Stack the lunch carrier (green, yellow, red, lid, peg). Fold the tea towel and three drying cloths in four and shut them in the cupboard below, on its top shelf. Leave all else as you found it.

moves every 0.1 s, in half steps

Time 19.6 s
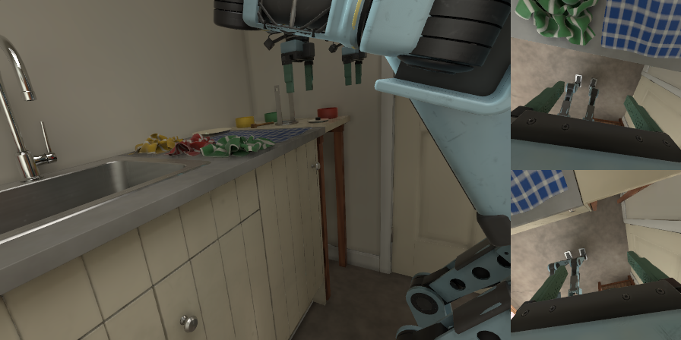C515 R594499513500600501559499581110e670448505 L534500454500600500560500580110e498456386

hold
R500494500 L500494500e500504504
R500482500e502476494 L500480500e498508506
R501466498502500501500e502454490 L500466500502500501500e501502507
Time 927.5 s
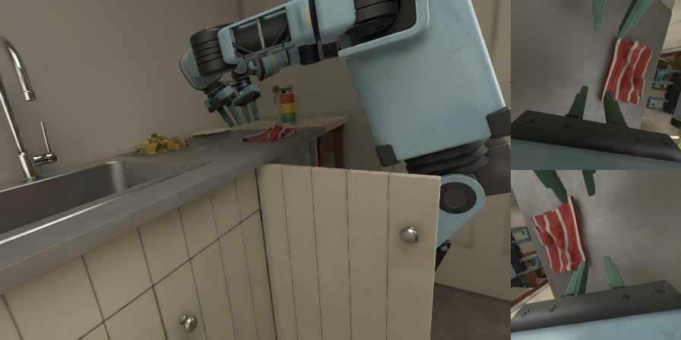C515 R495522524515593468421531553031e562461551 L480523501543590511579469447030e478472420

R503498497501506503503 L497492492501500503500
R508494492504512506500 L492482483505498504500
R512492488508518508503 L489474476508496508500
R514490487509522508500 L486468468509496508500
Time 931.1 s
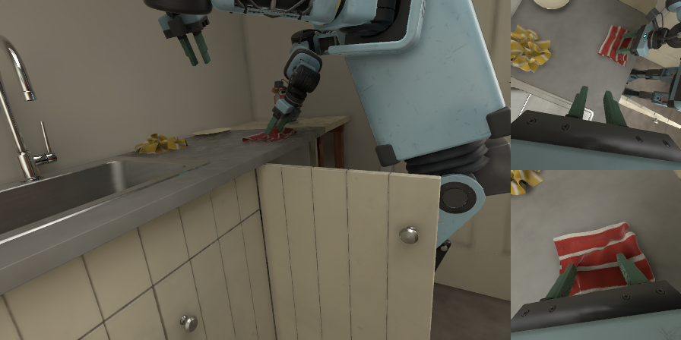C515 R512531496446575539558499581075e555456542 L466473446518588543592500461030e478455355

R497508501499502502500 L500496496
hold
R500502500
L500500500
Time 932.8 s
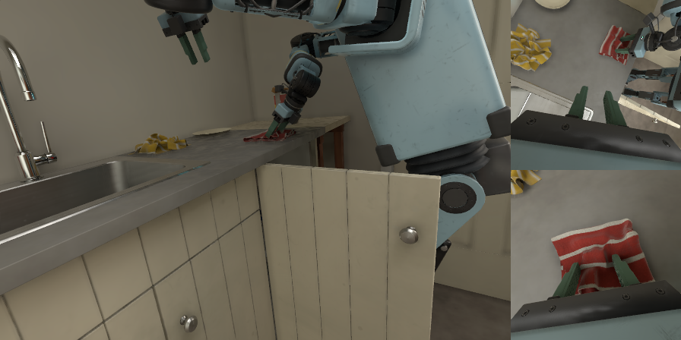C515 R511534496445574539559501581056e554458541 L466473445518588543592500461030e478455354

R501508503501500498494
hold
hold
hold
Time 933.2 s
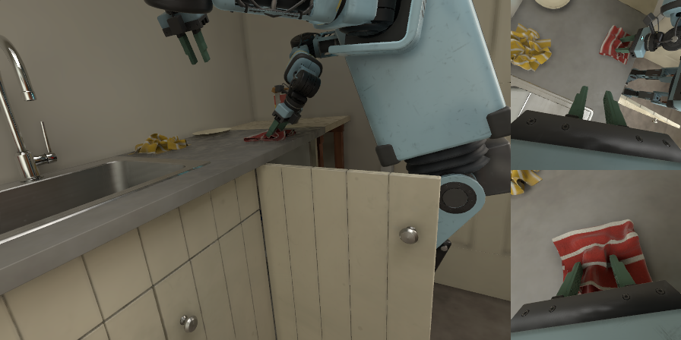C515 R511534496445574539559501581050e554458541 L466473445518588543592500461030e478455354

R503508503502500496491
hold
R503508503500502496503
hold
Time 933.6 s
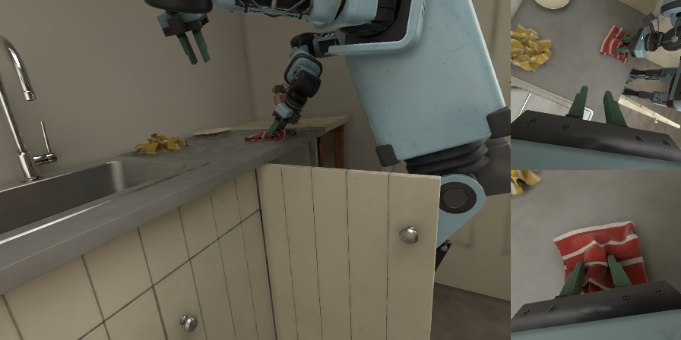C515 R511534496445574539559501581043e554458541 L466473445518588543592500461030e478455354

R501508503501500498490
R501508503501500498490
R501508503
R501508503502500496500
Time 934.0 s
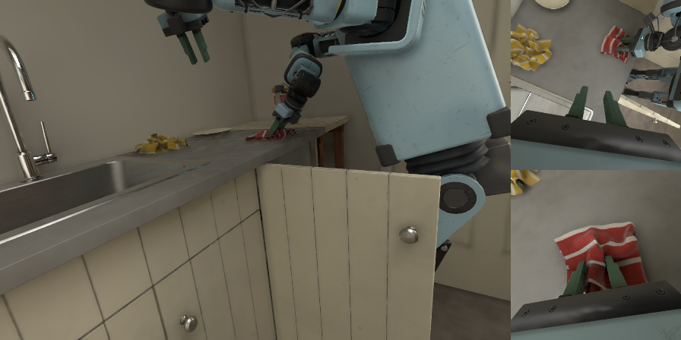C515 R511534496445574539559501581035e554458541 L466473445518588543592500461030e478455354

R501508503502500496492
hold
hold
hold
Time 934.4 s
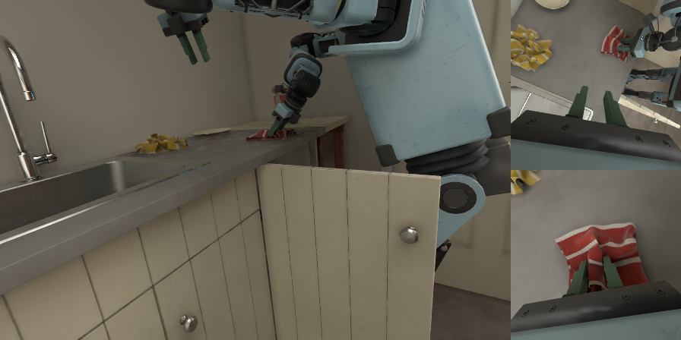C515 R511534496445574540559500581028e554458541 L466473445518588543592500461030e478455354

R503508503501500498492
hold
R501508503500500496490
R501508503500500496490
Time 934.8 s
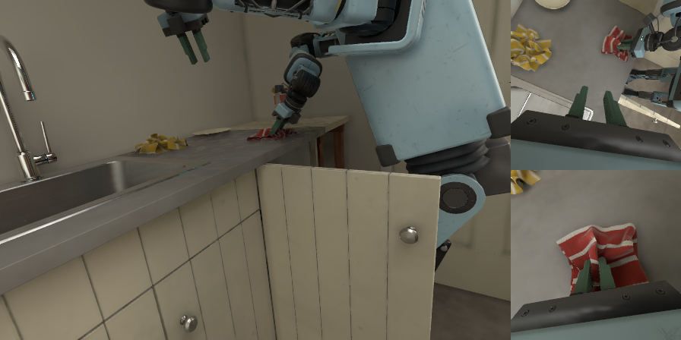C515 R511534496445574539559501581013e554458541 L466473445518588543592500461030e478455354

R502508505501500498494
hold
hold
hold
R501508503500500496495
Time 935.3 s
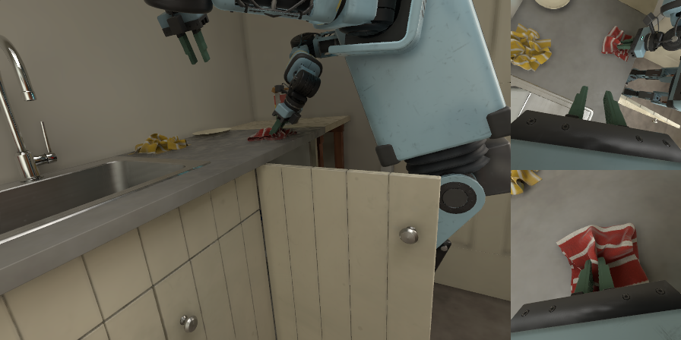C515 R511534496445574539559501581011e554458541 L466473445518588543592500461030e478455354

R501508503500500496495
R503510503501502498495
R503508503501502498495
hold
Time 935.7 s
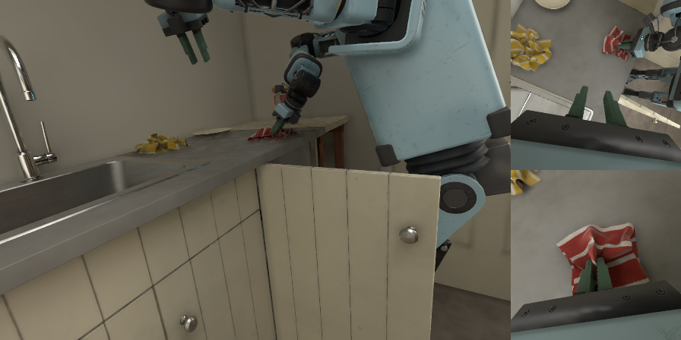C515 R511534496446574540559500581007e554458541 L466473445518588543592500461030e478455354

R501508503
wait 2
R501504503
R501506503
R501506503
R501502503
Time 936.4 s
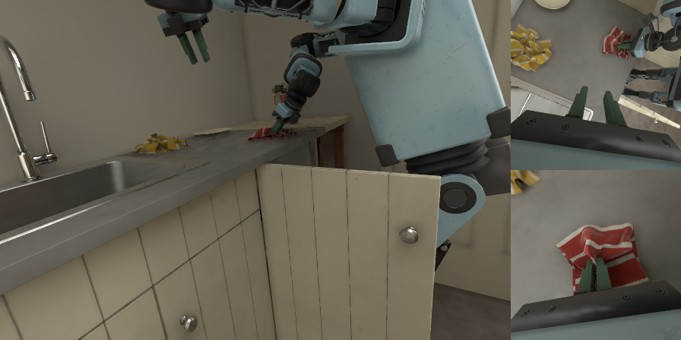C515 R511534496446574540559500581005e554458541 L466473445518588543592500461030e478455354

R501500503499498497500
R500494500
R500486500
R502478501
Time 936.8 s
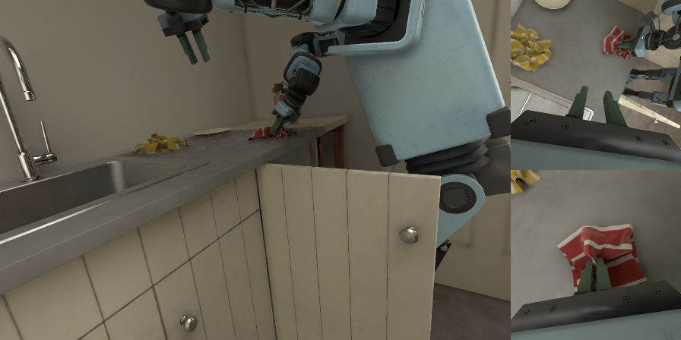C515 R511532496446575539559500581005e555457542 L466473445518588543592500461030e478455355

R502476501
R503474499
R501472498
R501468498e504474500
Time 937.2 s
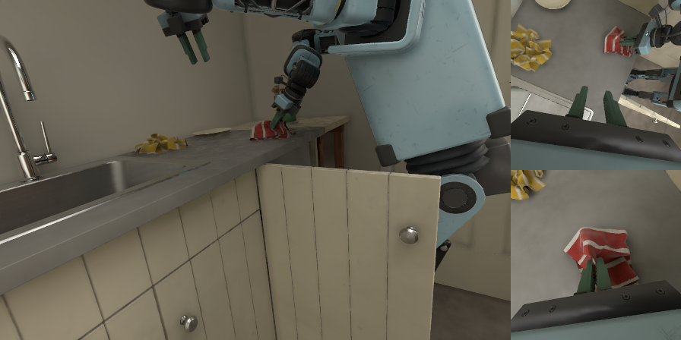C515 R512527496446575539558500581005e556454543 L466473445518588543592500461030e478455354

R503464497e504470500
R506456496
R508456497
R504452495
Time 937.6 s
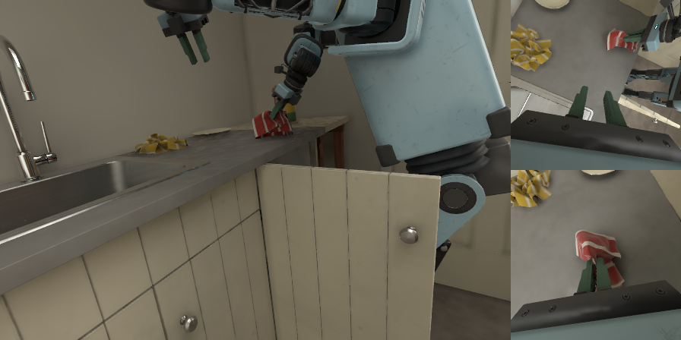C515 R513517495446575539558500581005e558448544 L466473445518588543592500461030e478455354

R504456495
R504460495
R503474497e505478498
R503486499
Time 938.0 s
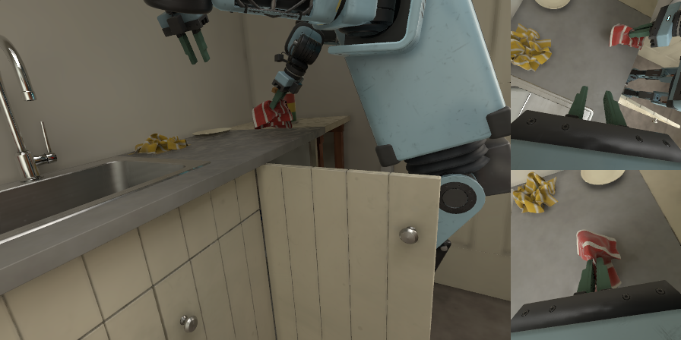C515 R514509494446575539558500581005e559442544 L466473445518588543592500461030e478455355

hold
R500498500
hold
hold
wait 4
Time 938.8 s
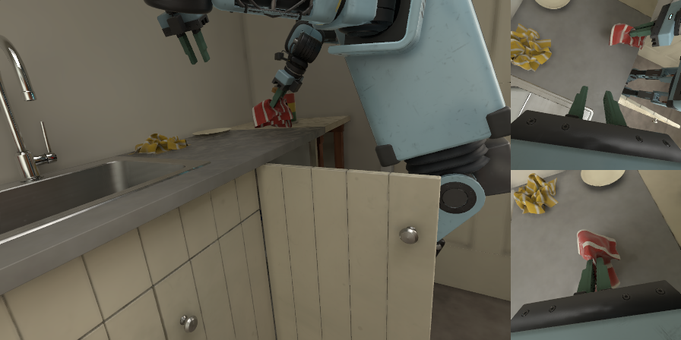C515 R514508494446575539558500581005e559442544 L466473445518588543592500461030e478455355

B498500500
B491501500
B479502501
B465502501
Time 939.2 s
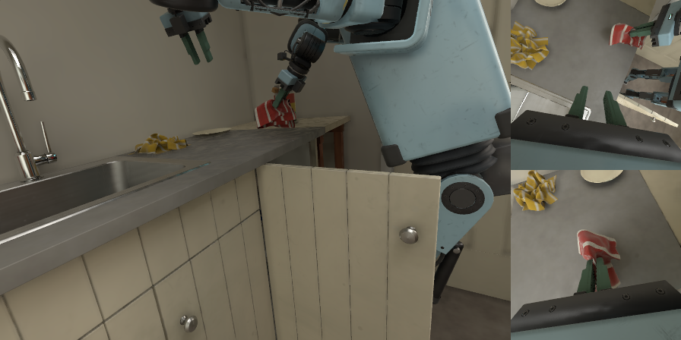C515 R518509491447575539558500581005e563442541 L469473442519589543592499461030e482455352

B453503502
B445504502
B440504502
B438504502
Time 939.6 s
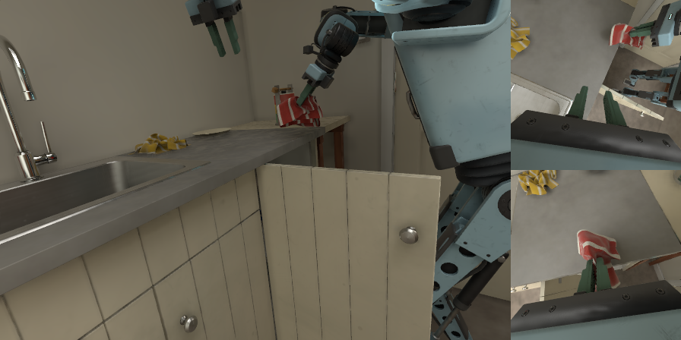C515 R536508477446575539558500582005e580442527 L487473428518588543592500462030e501455338

B440504502
B446504502
B454503501
B464503501
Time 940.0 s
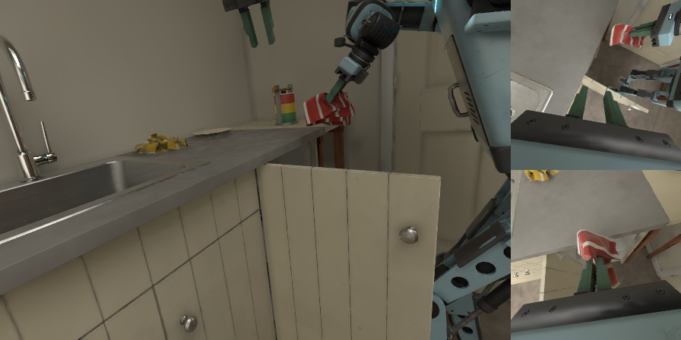C515 R557508461446575539557500582005e600442513 L509473412518588543593500463030e521455323

B477502501
B491501500
hold
hold
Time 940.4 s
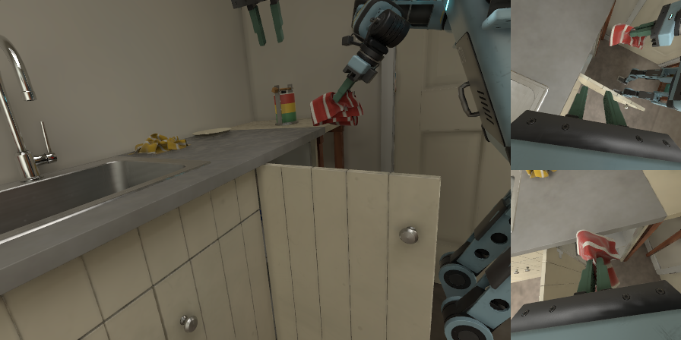C515 R560508459446575538557500582005e604442509 L512473410518588543593500463030e526455319

hold
hold
hold
hold
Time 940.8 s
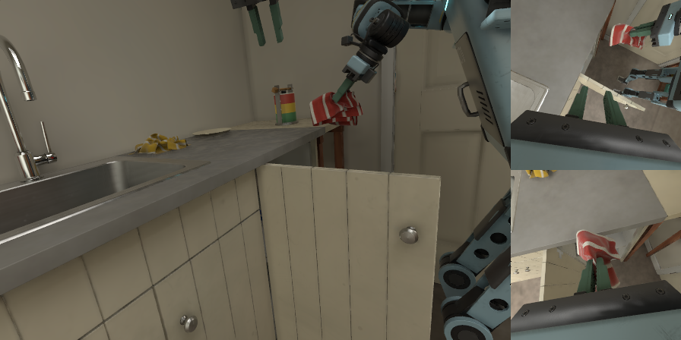C515 R560508459446575538557500582005e604442509 L512473409518588543593500463030e525455319

hold
hold
hold
hold
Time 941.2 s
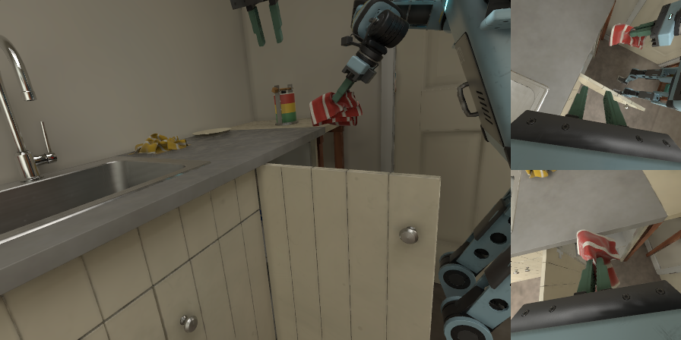C515 R560508459446575538557500582005e604442509 L512473409518588543593500463030e525455319

R498506499502498501500
R495518496501496503500
R491538492502490505500
R486556487503486508500
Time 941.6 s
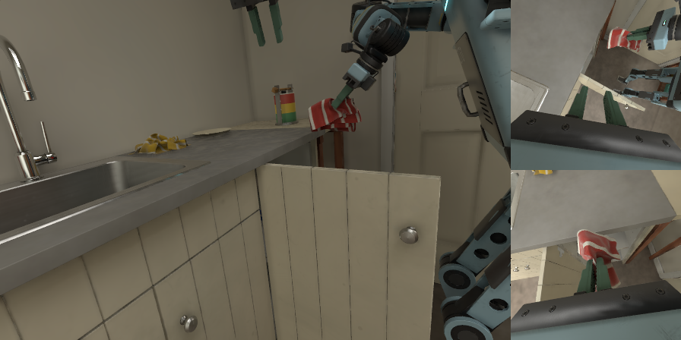C515 R558514458442573537553500585005e603444508 L512473409518588543593500463030e526455319

R486572487504488506500e478544486
R486582487503490503500e477548482
R488586488501492503500e479554482
R491584490499492502500e485556485
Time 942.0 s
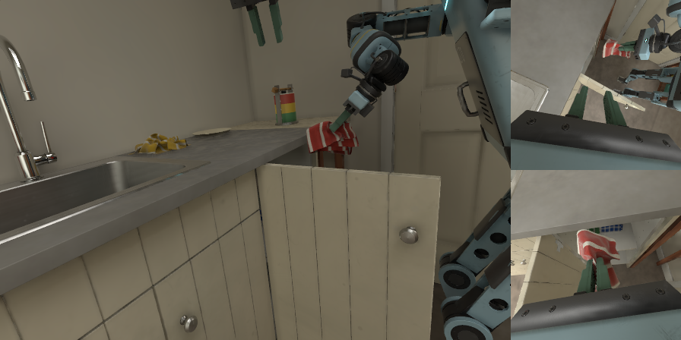C515 R555532455437570533547500588005e598455504 L512473409518588543593500463030e526455319

R493588491e487560486
R491584492500494500500e489556485
R491586490500494500500e490558483
R491584490500494500500e493558482
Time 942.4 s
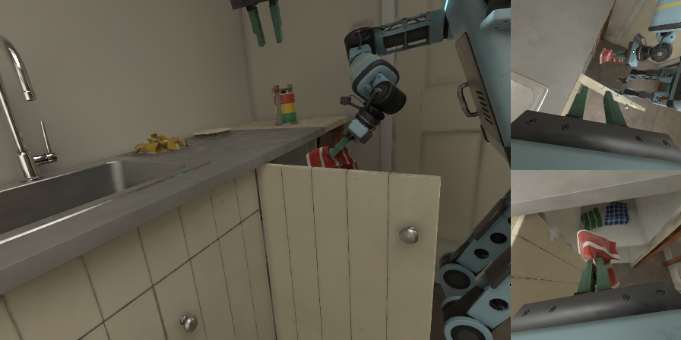C515 R553551453436570531543500590005e595468500 L512473409518589543593500463030e526455319

R491578490500494500500e496554483
R492566492500494500500e506556492
R496546494e510548502
R499528497e510534507
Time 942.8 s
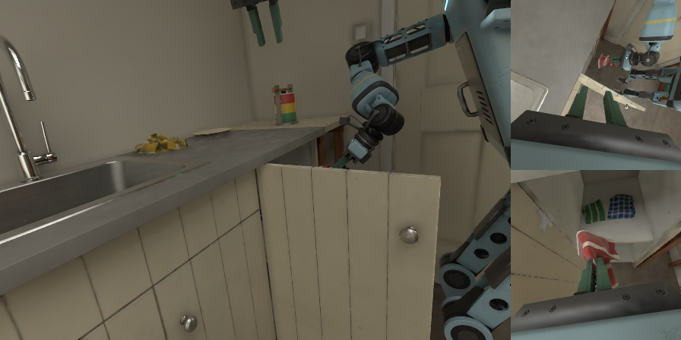C515 R551563452435570529541500591005e596480498 L512473409518588543593500463030e526455319

Re507516505
hold
hold
hold
hold
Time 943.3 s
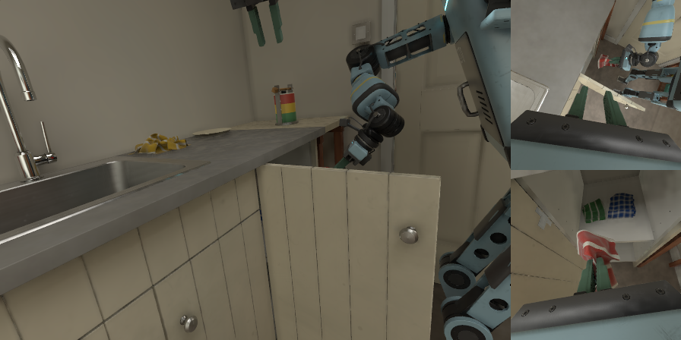C515 R551565452435570529541500591005e597483498 L512473409518588543593500463030e526455319

R500506500498498499500e507516509 L500506500e497510503
R503518497e525562528 L499518502498500499500e490534509
R504532495499500497500e537606535 L499532502499500497500e486558513
R503540497e540626533 L497542501e483572514
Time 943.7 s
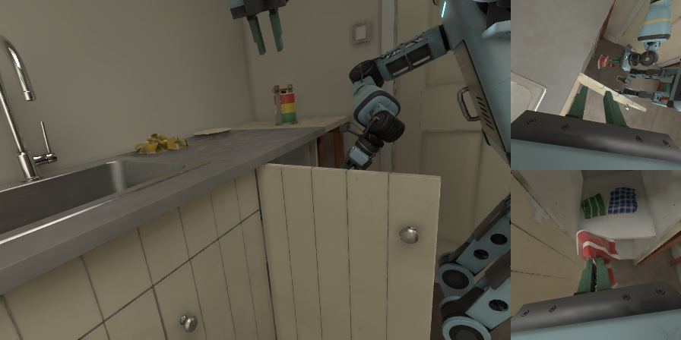C515 R552570451437572528540500591005e601495503 L512478410519588543593498463030e524462320

R501546498e544630525 L498548499e484576513
R500550500e543626516 L500550500500500500500e486576513
R498544499e537610509 L502544501e486568512
R498538499e531594504 L502540501e489560511
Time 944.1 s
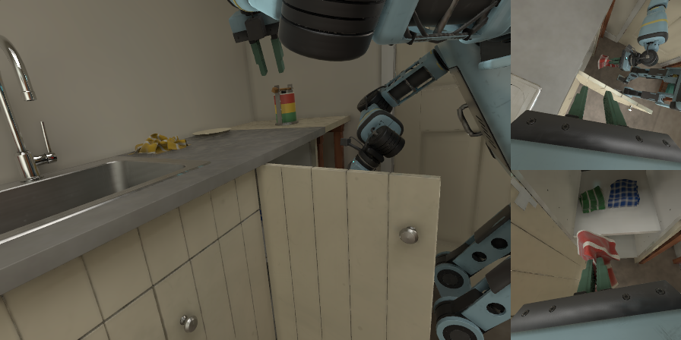C515 R552581451437572528540500591005e610522507 L511489410519588543593498463030e521478323

R498534499e525580502 L501534498e490554509
R500536500e524576499 L500536500e492552509
R500534500e522574499 L500536500e492550509
R498536499e526578496 L500538500e492552509
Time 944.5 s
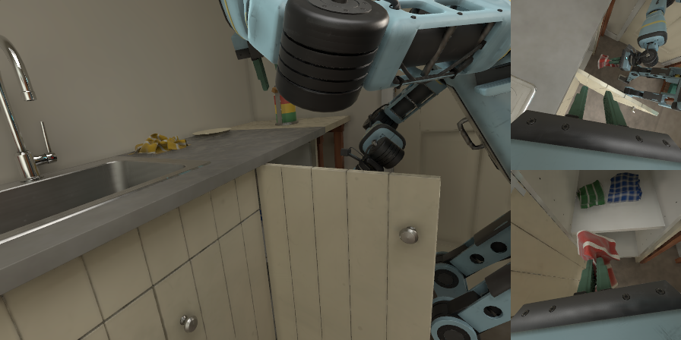C515 R552588451437572528541500591005e616539507 L511497410519588543593498463030e519490324

R498538499499498502500e527576492 L500536500e492552509
R500538500e528574490 L502536501499500502500e494552508
R500538500501500503500e530576487 L502540501e494552508
R498540499e531576483 L501540498e495552507
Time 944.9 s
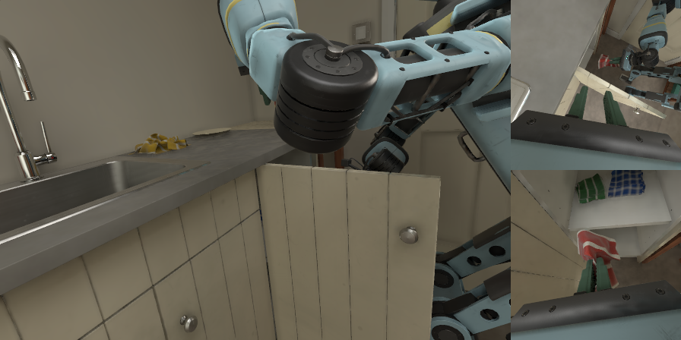C515 R552597451436571528540500592005e622556505 L512506410518589542593499463030e517502326

R498538499e532574481 L501538498e494552508
R497536501e536574476 L500536500e494552508
R498536499e540576472 L500536500e493552510
R498528499e540574467 L500530500502500501500e493548512
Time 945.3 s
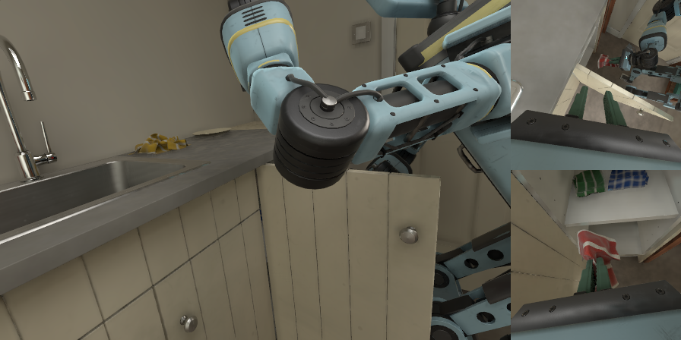C515 R551605451436571528540500591005e630573499 L512514410518589543593499463030e516513328

R498516499501500503500e540566463 L500518500e492538514
Re534542467 Le495518511
hold
R499500502
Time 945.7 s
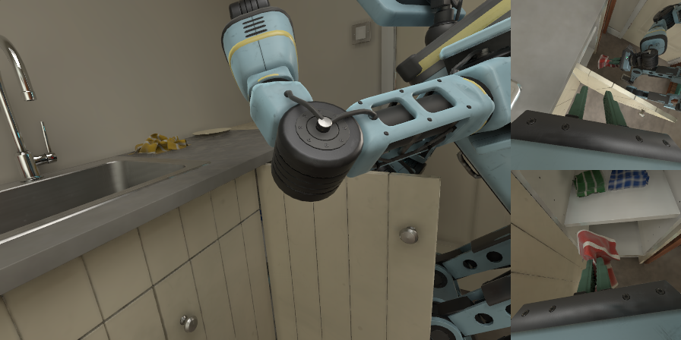C515 R551606452435570529540500591005e636582493 L512515409518588543593500463030e515518330

hold
hold
hold
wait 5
R497502503
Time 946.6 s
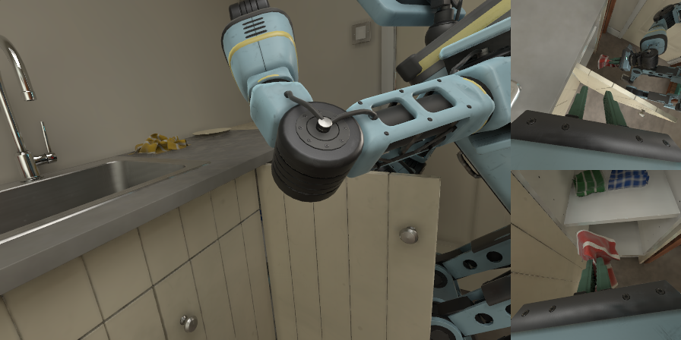C515 R551606452435571529540500591005e636582494 L512515409518588543593499463030e515518330

R490502509
R477500518
R466500529
R456500538500502500500
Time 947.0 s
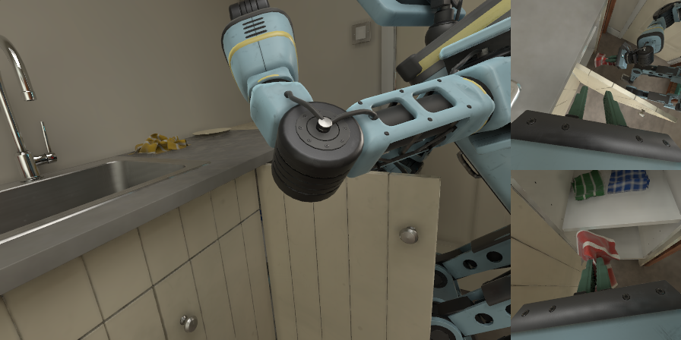C515 R545607457435571529541500591005e634581495 L512515409518588543593499463030e515518330

R451502542
R451502542501502503500
R451500542501502503500
R450502540500502500500e473482512 L502500501
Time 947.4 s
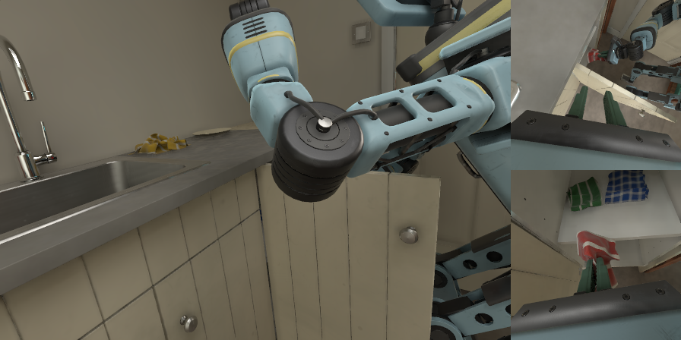C515 R535607466435570530542500591005e630578497 L512515409518588543593500463030e515518330

R450500542500502500500e470480513
R452502541500502500500e476484509
R455504539501502503500e478486506
R456502538501502503500e476486505
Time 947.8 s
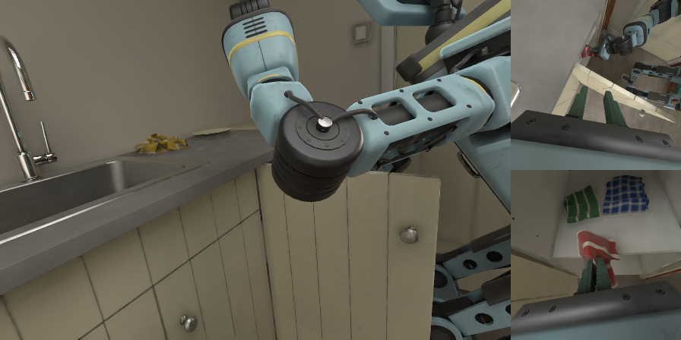C515 R524608475435569532544500590005e625575499 L512515410518588543593499463030e515518330

R456502538500502500500e475486502
R455502539500502500500e473484502
R456504538501504503500e474484500
R456502538
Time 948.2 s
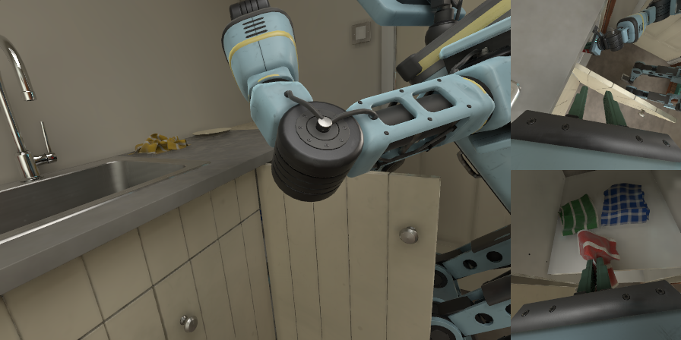C515 R514608483436569534546500589005e619571499 L512515410518588543593499463030e515518330

R456502538500502500500
R457504540500502500500
R459506539502504501500
R463506541502504501500
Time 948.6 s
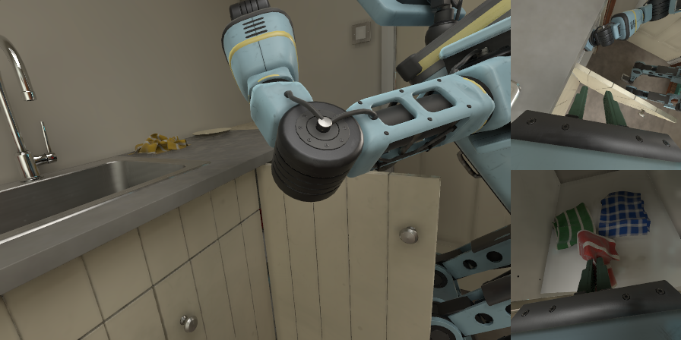C515 R505609492436569536548499588005e613568498 L512515410518588543593499463030e515518330

R467508540499504502500
R476512540500504500500
R482514538500504500500
R492514534500504500500
